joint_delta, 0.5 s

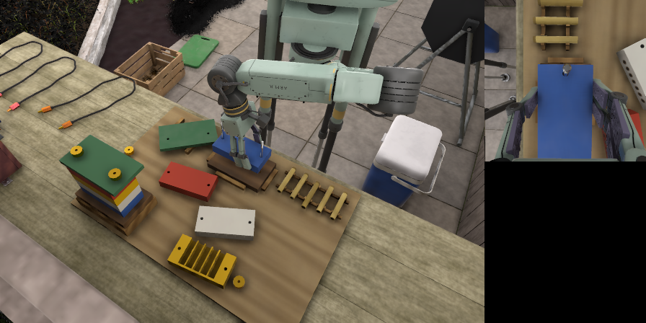R joints -40 120 71 133 60 99 -166, 501 -122 100, 10 28 -95, 94 -33 0, 74. Torso joints 617. Base. Camera 1076 -22 824, -59 -13 -80, -21 98 0

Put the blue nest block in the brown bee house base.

R517477563533555460473491 B500500500
